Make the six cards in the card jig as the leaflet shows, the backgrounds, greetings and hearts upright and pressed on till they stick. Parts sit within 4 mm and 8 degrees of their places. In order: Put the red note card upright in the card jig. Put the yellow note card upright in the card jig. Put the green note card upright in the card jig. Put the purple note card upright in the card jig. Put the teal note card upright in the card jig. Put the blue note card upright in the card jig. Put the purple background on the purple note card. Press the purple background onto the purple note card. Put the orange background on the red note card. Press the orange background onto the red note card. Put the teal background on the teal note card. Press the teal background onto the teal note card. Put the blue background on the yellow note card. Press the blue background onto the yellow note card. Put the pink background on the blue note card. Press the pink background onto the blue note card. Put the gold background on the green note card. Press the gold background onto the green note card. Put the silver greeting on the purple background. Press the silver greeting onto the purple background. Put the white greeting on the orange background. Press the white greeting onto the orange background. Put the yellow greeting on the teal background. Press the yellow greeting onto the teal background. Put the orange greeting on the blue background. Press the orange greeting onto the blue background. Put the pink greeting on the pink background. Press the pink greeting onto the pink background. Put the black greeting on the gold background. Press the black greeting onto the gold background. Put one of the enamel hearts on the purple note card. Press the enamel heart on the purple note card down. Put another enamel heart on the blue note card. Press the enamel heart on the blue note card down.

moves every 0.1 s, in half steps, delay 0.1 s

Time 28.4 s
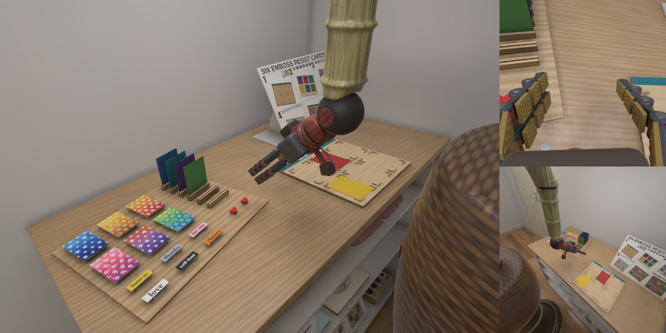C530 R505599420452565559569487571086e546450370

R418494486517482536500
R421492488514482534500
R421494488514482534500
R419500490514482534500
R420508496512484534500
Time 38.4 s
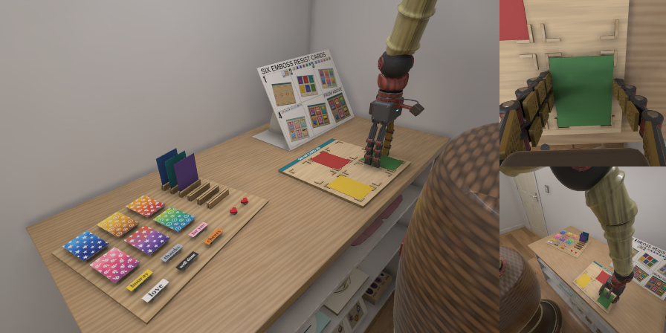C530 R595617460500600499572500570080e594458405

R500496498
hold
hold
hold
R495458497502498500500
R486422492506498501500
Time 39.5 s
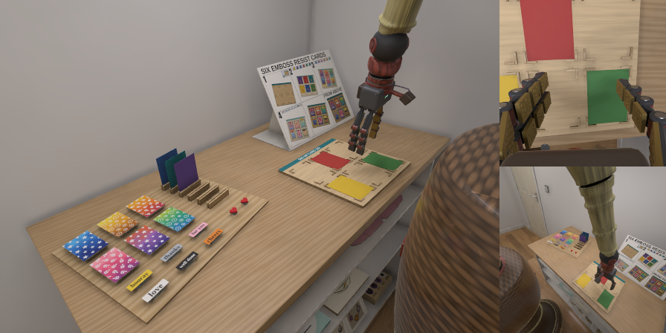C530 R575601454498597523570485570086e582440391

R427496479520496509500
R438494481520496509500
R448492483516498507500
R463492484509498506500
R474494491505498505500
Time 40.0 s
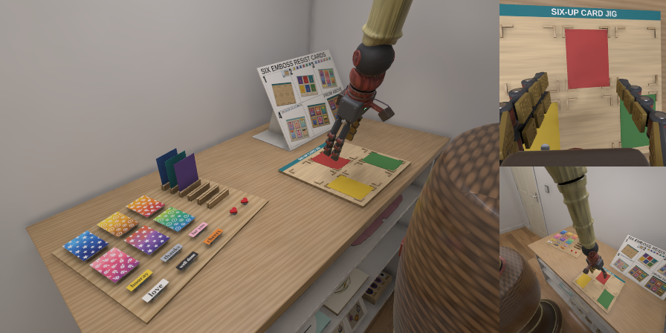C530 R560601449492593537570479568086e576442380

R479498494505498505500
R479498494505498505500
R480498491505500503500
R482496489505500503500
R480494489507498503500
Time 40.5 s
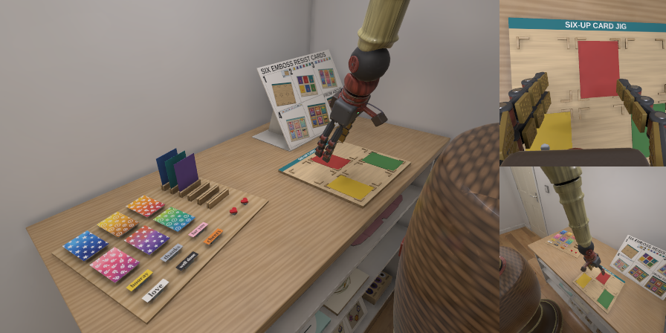C530 R555601448489590541570478568086e574442379

R482496491507498503500
R486496492506500501500
R482496493505500503500
R457494488510498508500
R422494476519494515500
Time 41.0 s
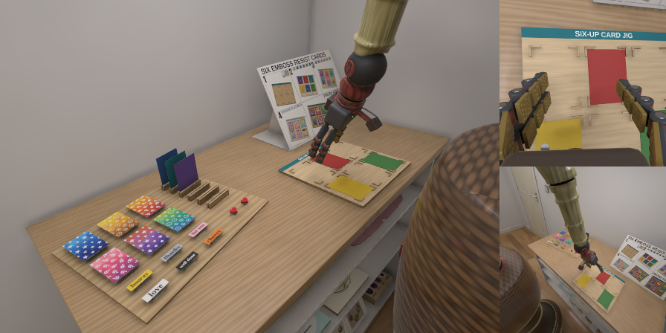C530 R548601446485587547570476567086e570443376

R398494464524492520500
R389492461525492524500
R389492461523492528500
R390492463522488531500
R392494463518486531500
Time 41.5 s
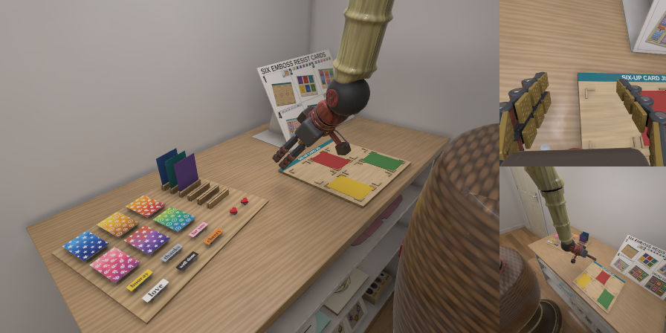C530 R520599437464570562571477567086e558450370

R394494464516484534500
R396492464514482534500
R398492464512480534500
R398492464510480535500
R398492464511480537500
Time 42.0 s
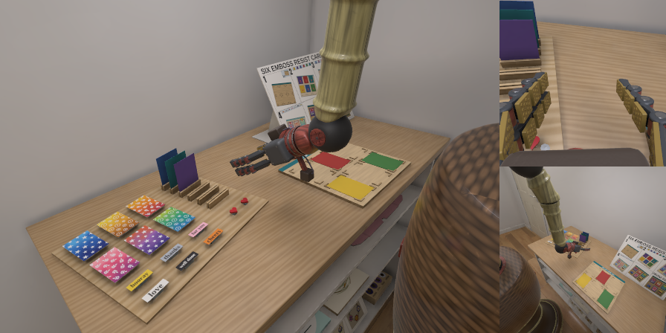C530 R491598428438547562566489575086e548463368

R396496466508480535500
R395502470508482535500
R403512483507486527500
R422528498503490514500
R451526509
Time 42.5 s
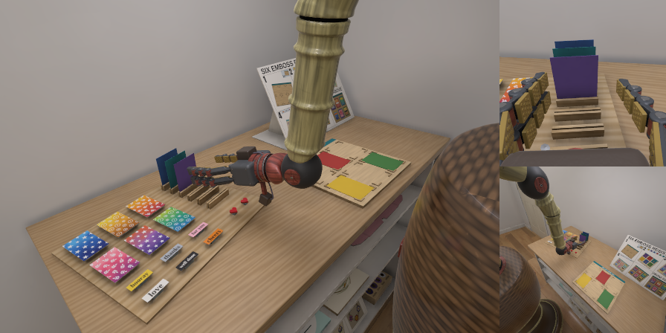C530 R465601423421526555557500582086e537481368

R483512505500496500500
R500498502
hold
hold
hold
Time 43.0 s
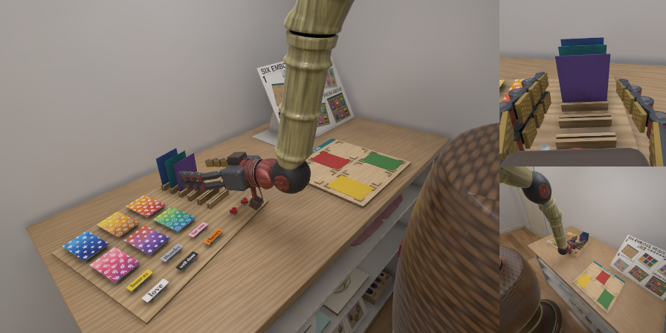C530 R463603424420526554556500583086e536484368

hold
hold
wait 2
R504496501
hold
R504496501
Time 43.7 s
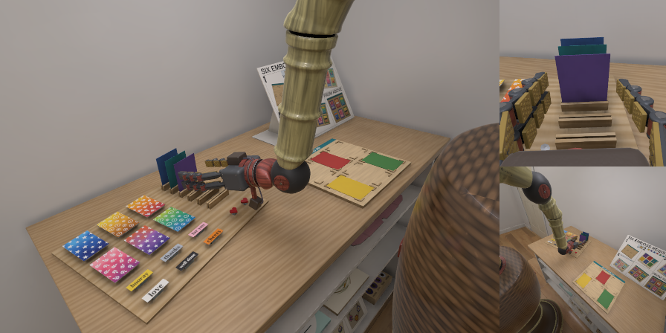C530 R462603424420526554556500583086e536484369

hold
hold
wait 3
R486502511
R469508522498500502500
R466510525
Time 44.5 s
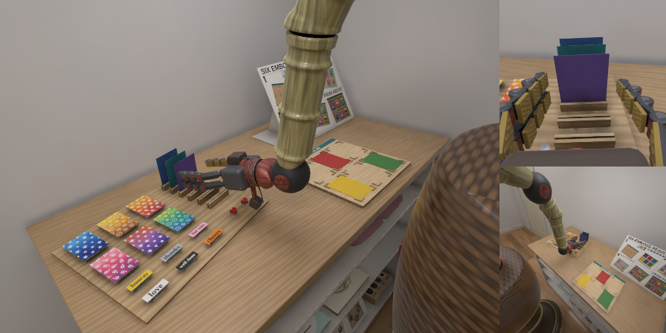C530 R460604426420526554556500583086e535486369

R475508517
R489502508
hold
hold
hold
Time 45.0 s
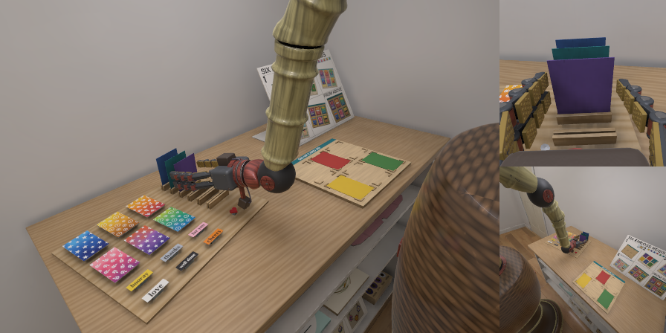C530 R456606429420526554556501583086e533488370

hold
hold
R502496500
R502496500500500500488
hold
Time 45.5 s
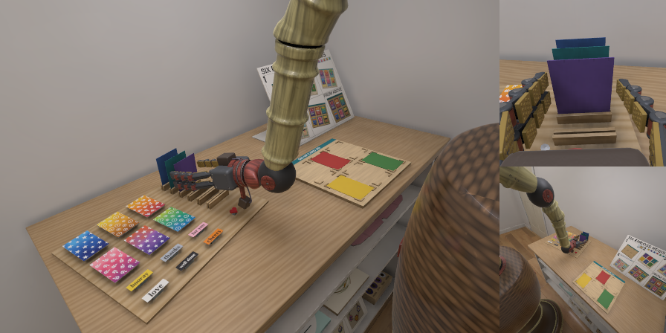C530 R456606429420526554556501583086e533488370

hold
hold
hold
hold
R502492500e505506495
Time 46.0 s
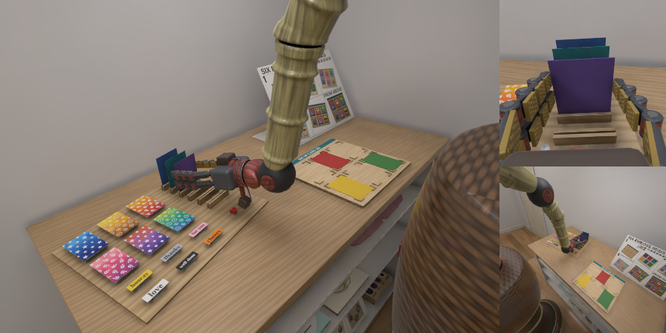C530 R455606429420526554556501583076e533488370

R502474500e510488488
R504452501
R513432506497502492500
R534436506491504483500
R553450515489508475500
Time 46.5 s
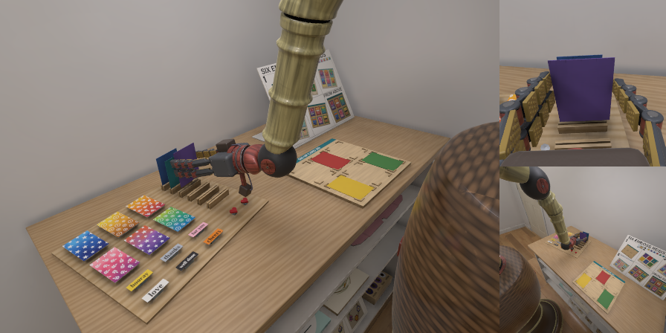C530 R458595430422532554557500582076e538474367

R573478519486514470500
R581498522486516468500
R581506520486516468500
R581508520484516466500
R581506520482516467500
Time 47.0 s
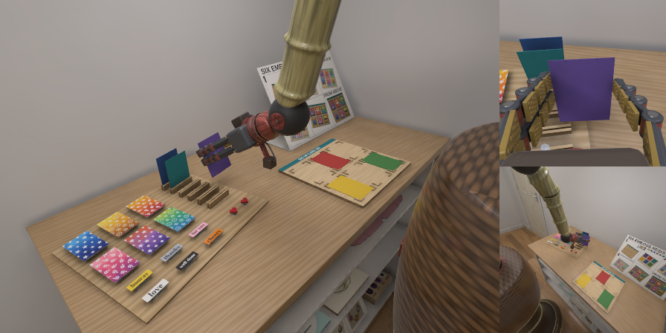C530 R478593435442559557566492575076e545456365

R585506519480514467500
R587506521478510469500
R589506520476508470500
R591508520474508470500
R591508520473508472500
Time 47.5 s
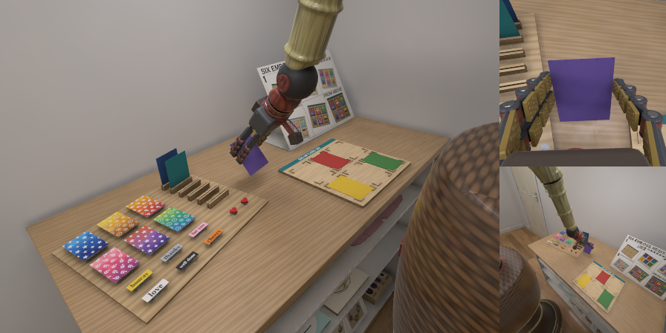C530 R501596440467582547569488571076e552445368

R591508520471508473500
R593506522469506475500
R593506522469504475500
R597506521467504477500
R595510521468506479500
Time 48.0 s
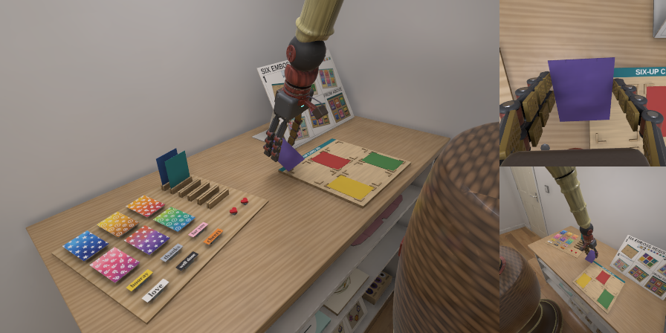C530 R524598445488597522570492571076e558443378

R587524519466506482500
R574542513467504484500
R546558508477502488500
R523562502491500494500
R508540497498500498500
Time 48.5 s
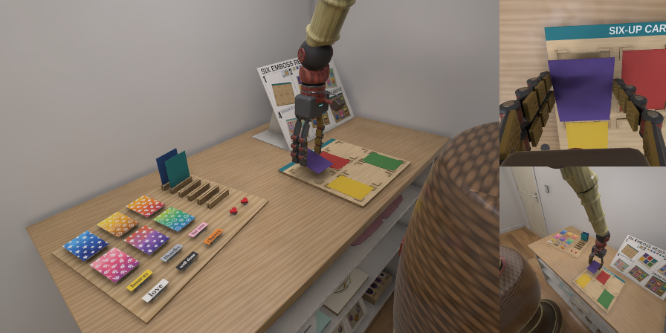C530 R540610449500600499571501570076e561455392

hold
hold
R502496498
hold
hold
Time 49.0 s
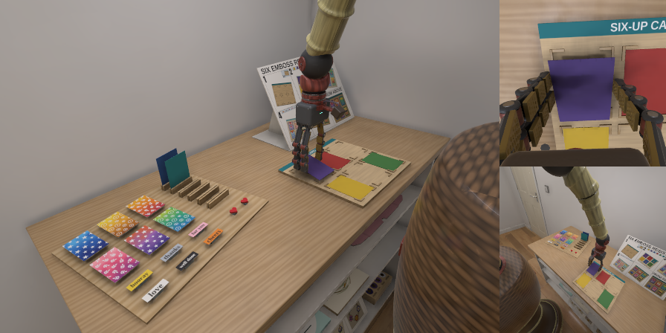C530 R540612449500600499571501570076e561456393

R498498498
R497498496
hold
hold
R500496498
hold
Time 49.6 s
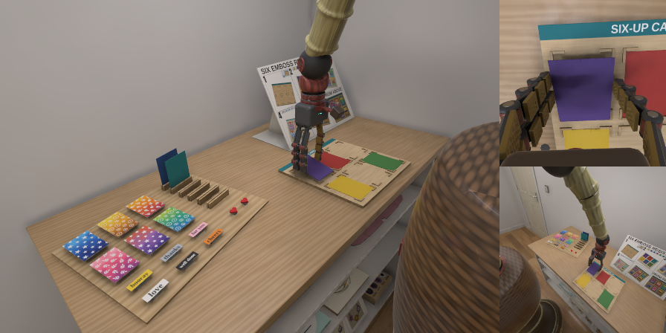C530 R540612449500600499571501570076e561457393

R500500498
R502508500
R504514499502500500500
R504512497
R501508496
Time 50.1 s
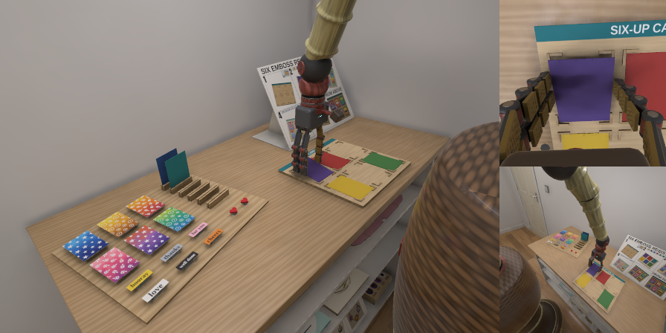C530 R540615449500600500571500570076e561459394

R499508496
R499508496
hold
R500498498
hold
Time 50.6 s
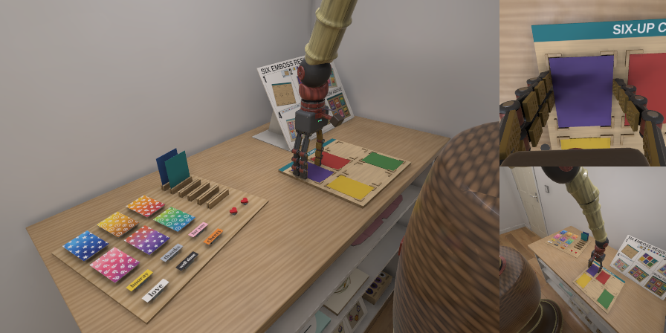C530 R540617449500600500571500570076e560460394

hold
hold
hold
R501494496
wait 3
R500496498500500500510
hold
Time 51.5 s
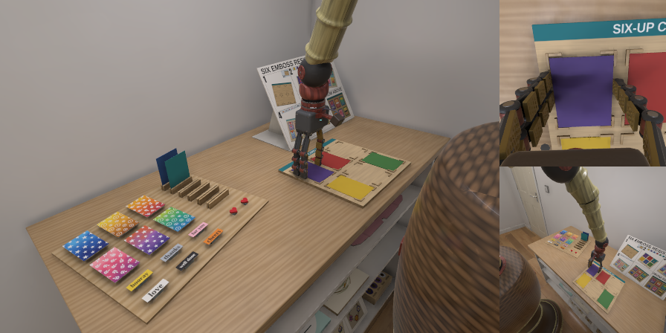C530 R540617449500600500571500570076e560460394

hold
hold
hold
hold
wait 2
R497462496506500501500
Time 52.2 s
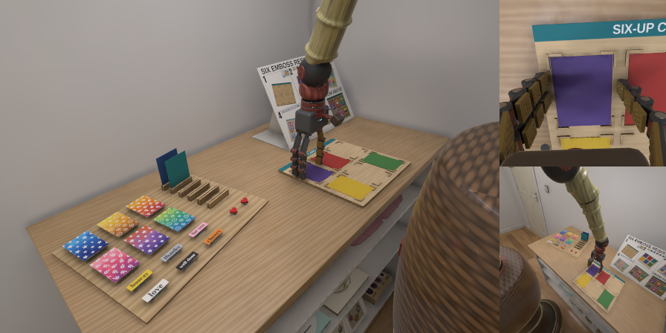C530 R540617449500600500571500570086e560460394

R491430496513500506500
R470420489524498510500
R449438479531496513500
R427460477533496516500
R416480477532496521500
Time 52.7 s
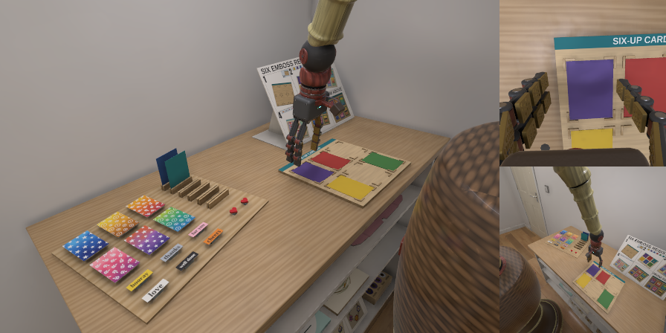C530 R532602446492598519570492570086e559445380

R414494475530496521500
R416494475531496523500
R414492473529494525500
R411490469529494527500
R411492471528494530500
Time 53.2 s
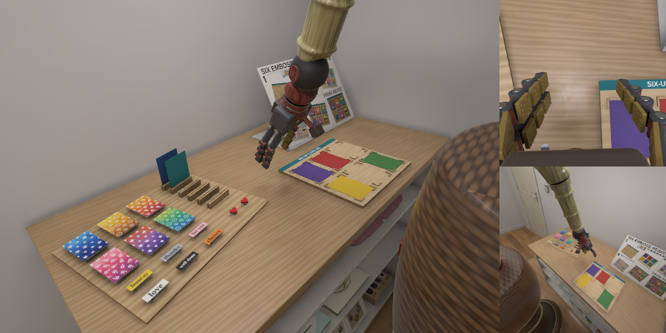C530 R509600440472585545570486570086e553448369

R414494473526492530500
R418494474524490530500
R420494474522488531500
R422492476518486533500
R424494475516484534500
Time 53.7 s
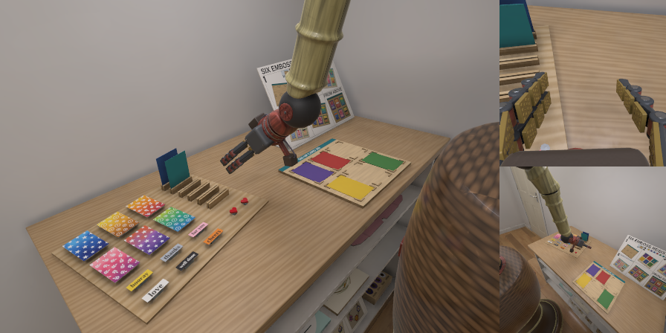C530 R486599433448563558568489573086e545459365

R427494477516482534500
R427494477514482534500
R425500481514484534500e456572526
R425508487514486532500
R431524498510488523500
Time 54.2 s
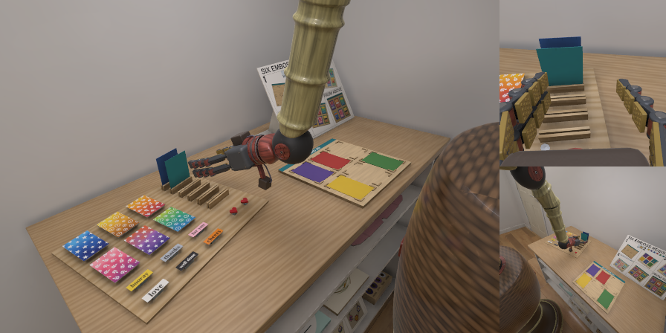C530 R465598427425535556559498581086e537476368

R445530508507494515500
R471520507
R492506503502498502500
hold
hold
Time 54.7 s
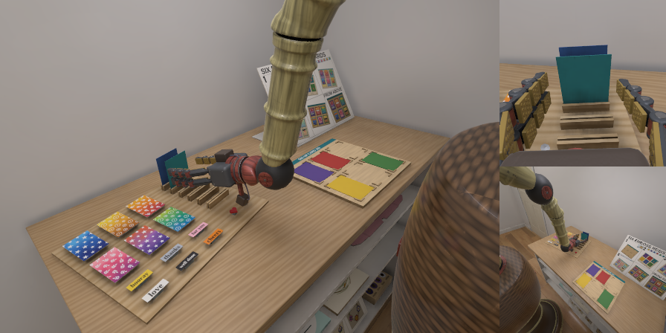C530 R455603428420525554556500583086e533485369

hold
hold
R502500502
R505498503
hold
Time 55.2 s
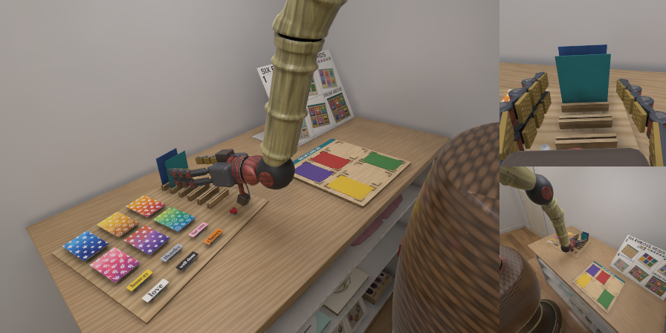C530 R455604429420526554556500583086e533486370

hold
R502498500
hold
R495500505
R480504514
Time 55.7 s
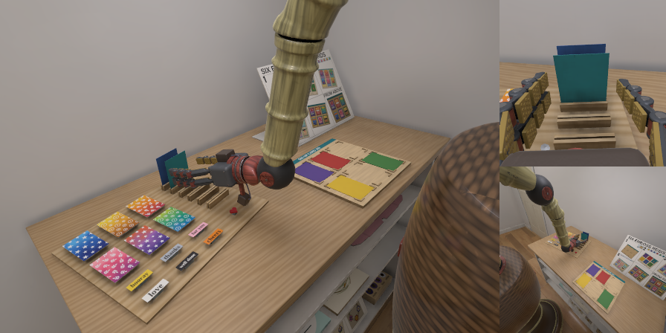C530 R455604429420526554556500583086e533486370

R469508522498500500500
R469508522
R481504516
hold
hold
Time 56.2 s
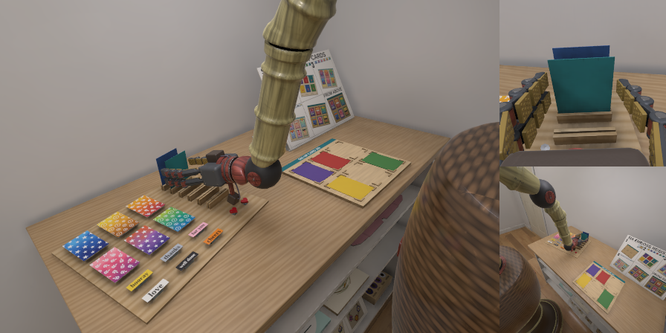C530 R448607434420526554556500583086e530490371

hold
R502496500
hold
hold
hold
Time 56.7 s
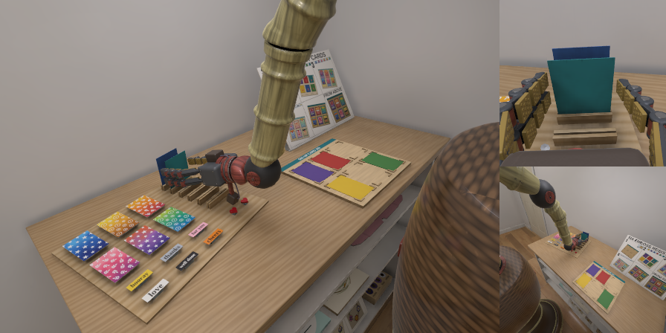C530 R448607434420526554556500583086e530490371

hold
R504494499500500500488
hold
R502496500
hold
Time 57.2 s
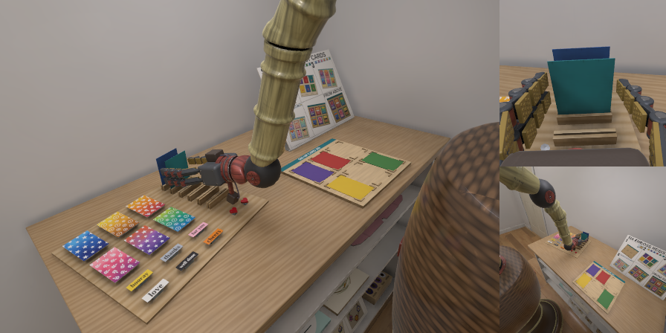C530 R448606434420526554556500583085e530490371

hold
hold
hold
hold
R504486499
R502466500
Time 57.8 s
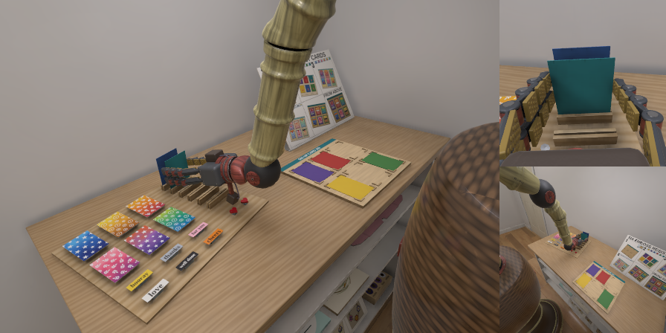C530 R448606434420526554556500583076e530489371

R509444504500500498500
R526428509499502494500
R552432519496506487500
R581460532494512477500
R599490541492516469500
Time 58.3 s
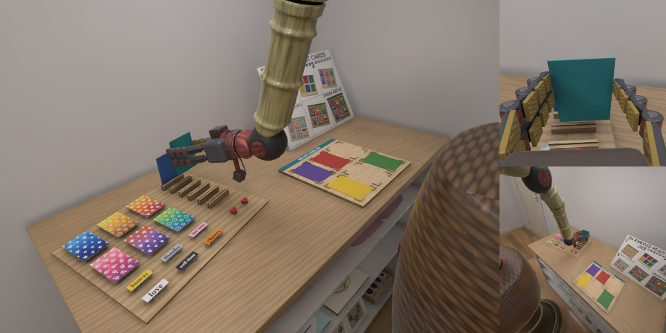C530 R458592438425535556559497581076e537470370

R603504542490518467500
R603506542488518468500
R605508540488518466500
R607506539486518466500
R609506539484516468500
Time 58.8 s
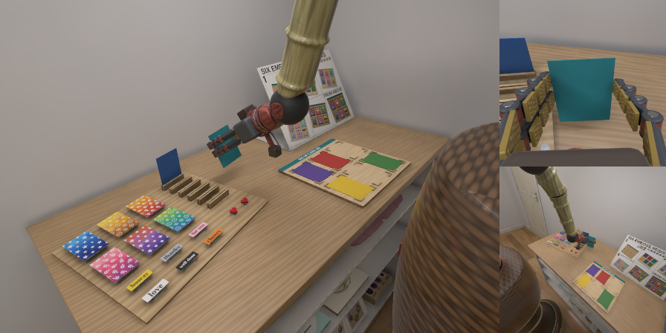C530 R485594448449561561568485572076e547456372

R609504541482514469500
R609506541480512471500
R607504541479510473500
R609506539477508474500
R609506539475508476500
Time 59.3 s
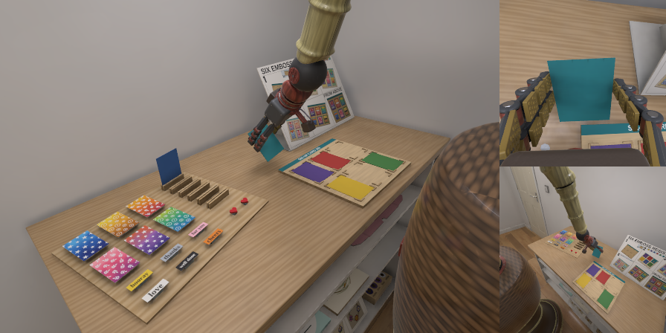C530 R514596459472581551570480569076e557448378

R609506539476508478500
R609504541474506478500e538506540
R611504541472506481500
R613502540471506485500
R611502539471504485500
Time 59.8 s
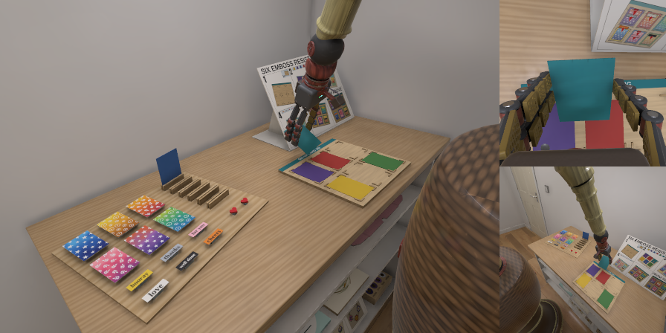C530 R542598470490595530570485570076e568448388

R608504537471504485500
R606504538471504487500
R602512534472504491500
R595528531472504493500
R576546525479502494500
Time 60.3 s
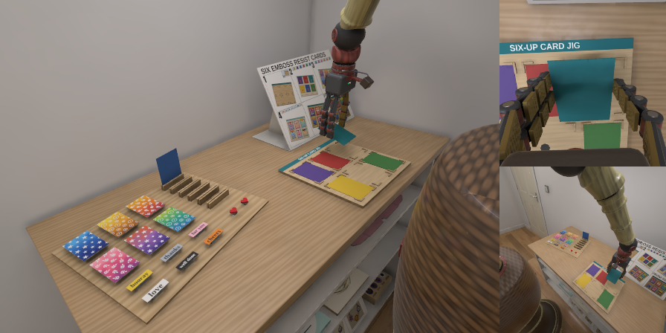C530 R569602480499600504571498570076e579458403

R543560512
R516556501
R501526496
R497502496
hold
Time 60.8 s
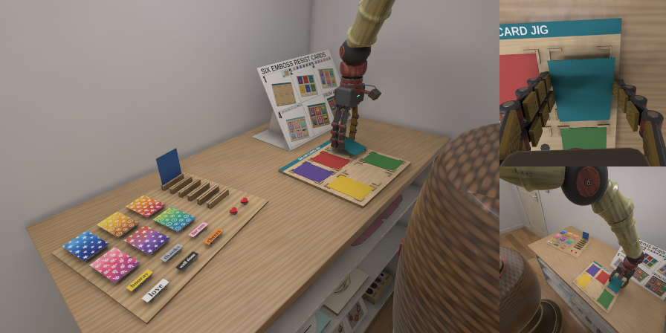C530 R574612482500600499571500570076e582468408

R502498498
hold
hold
R498504498
R496514499
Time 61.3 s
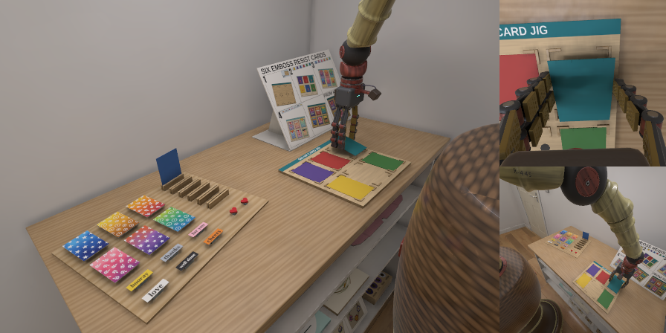C530 R575613482500600500571500570076e582469408

R497514496
R499508496
R500506498500500502500
R500510498
hold
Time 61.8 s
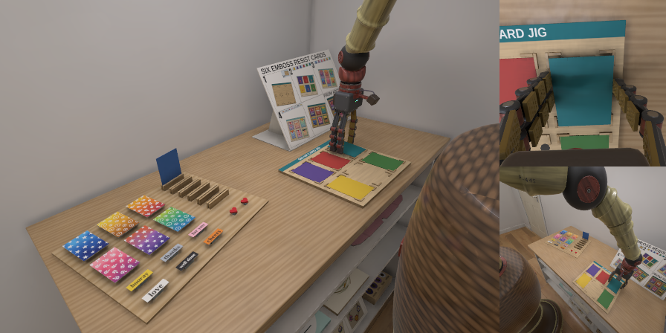C530 R574617483500600499571501570076e582472410

hold
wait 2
R499496496
R499496494
hold
hold
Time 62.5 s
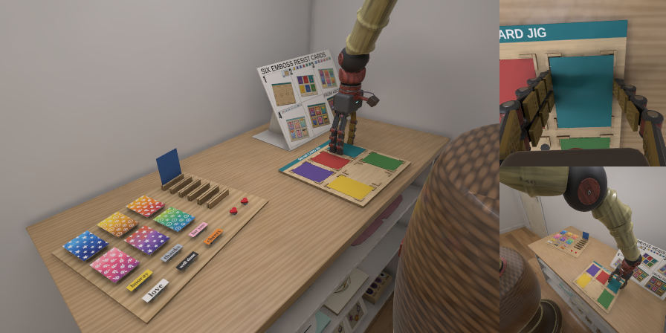C530 R574617482500600499571501570076e581472409

hold
R502494498500500500510
hold
hold
R499496496
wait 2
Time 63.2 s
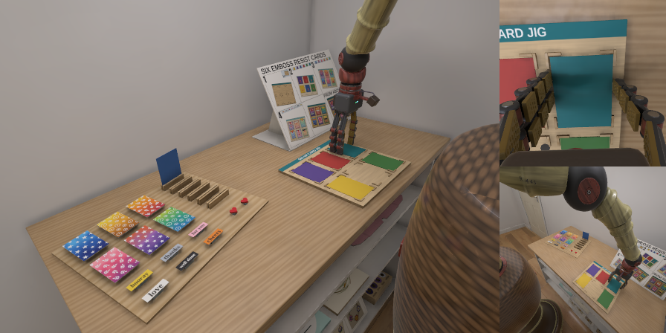C530 R574617482500600499571501570083e581472409

hold
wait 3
R499498496
hold
hold
hold
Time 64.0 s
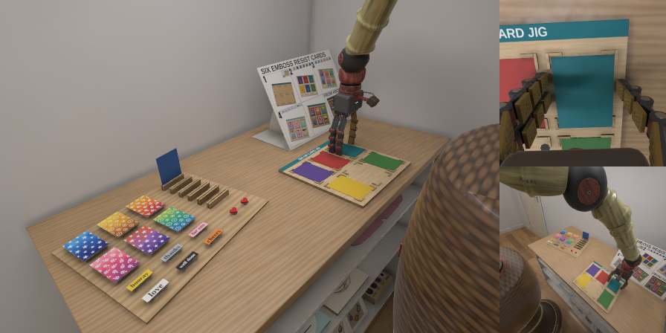C530 R574618482500600499571501570086e581472409

R502496498500500500489
hold
hold
hold
hold
hold
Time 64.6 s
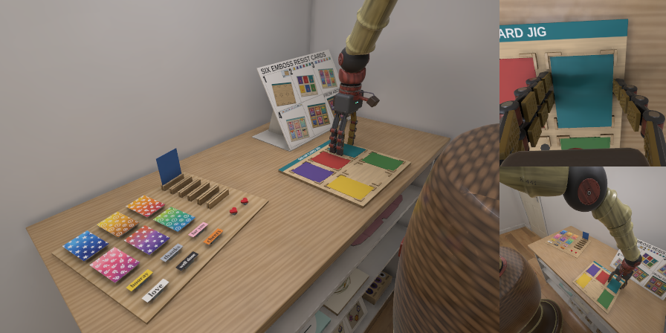C530 R574617482500600499571501570075e582472409

hold
hold
R498498498
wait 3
R500498498500500500511
hold
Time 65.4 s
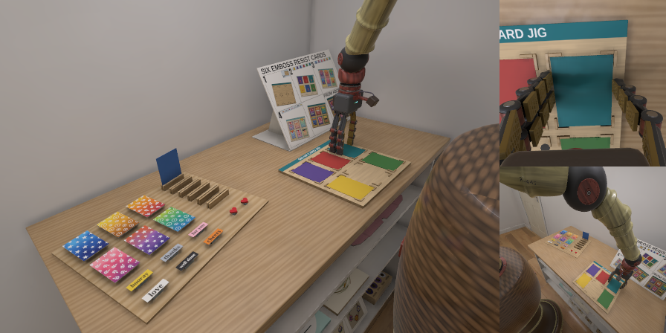C530 R574617482500600499571500570075e581472410

hold
hold
hold
hold
hold
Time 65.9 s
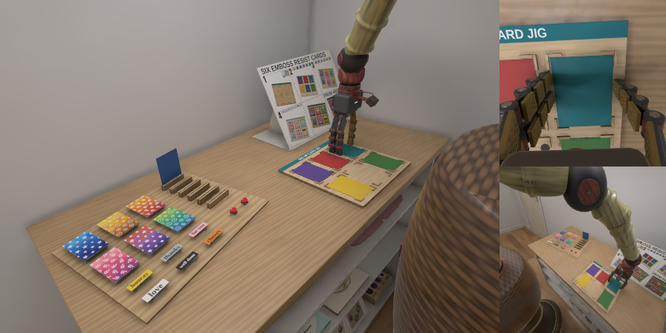C530 R574618482500600499571501570085e581473410

hold
hold
hold
R495458495504500501500
R486424492508500501500
R460416481517498503500
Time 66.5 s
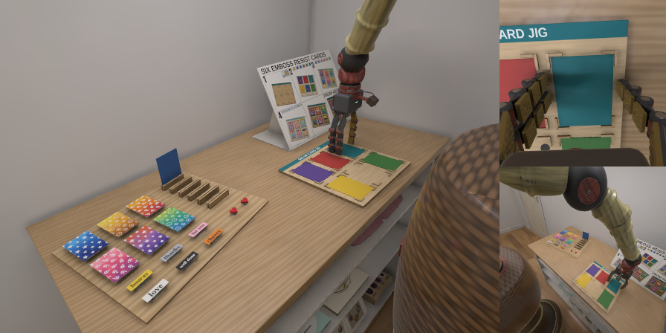C530 R573613482500600501571499570086e581465407

R432438464525498504500
R411464459530498507500
R401482457530496509500
R400496455528496511500
R403494459529496513500
